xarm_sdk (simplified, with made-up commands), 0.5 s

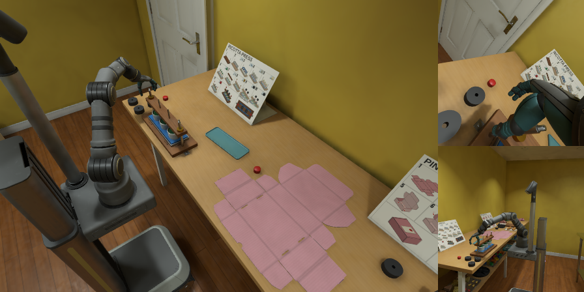R 413 440 1016, 0 -1 -100, 99 13 0, 62, tips 13 2 104, 20 77 105, 5 77 105. Base. Camera 42 -739 1780, 41 58 -71, 82 -58 0
arm.set_servo_cartesian([412.6, 440.4, 1016.2, 179.9, 0.8, 97.3])
arm.set_gripper_position(653)
arm.move_thumb(12.8, 2.5, 104.4)
arm.move_index(20.3, 77.0, 105.1)
arm.move_middle(5.4, 76.9, 105.5)
base.move(0.0, 0.0, 0.0)

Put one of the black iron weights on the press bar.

arm.set_servo_cartesian([442.3, 502.4, 931.6, 180.2, -0.2, 112.3])
arm.set_gripper_position(713)
arm.move_thumb(13.1, -0.6, 104.3)
arm.move_index(19.8, 79.1, 105.0)
arm.move_middle(5.3, 79.7, 105.3)
base.move(0.2, 0.0, 0.0)
